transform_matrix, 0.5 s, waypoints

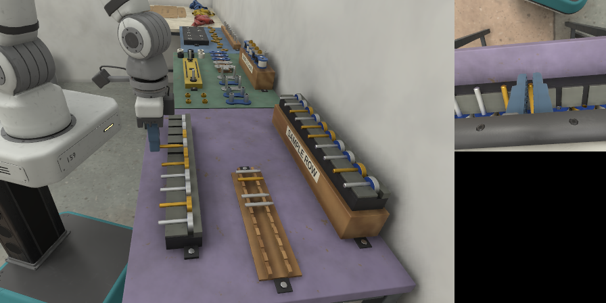R 396 -33 62, -1 0 -100, -40 92 1, 7. Camera 653 -493 404, -17 81 -57, 97 25 7
matrix: -0.918 -0.397 -0.009 0.396 -0.397 0.918 0.002 -0.033 0.008 0.005 -1.000 0.062; gripper: 0.007

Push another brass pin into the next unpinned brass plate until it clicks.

matrix: -0.916 -0.396 -0.070 0.396 -0.395 0.918 -0.019 -0.033 0.072 0.010 -0.997 0.044; gripper: 0.000
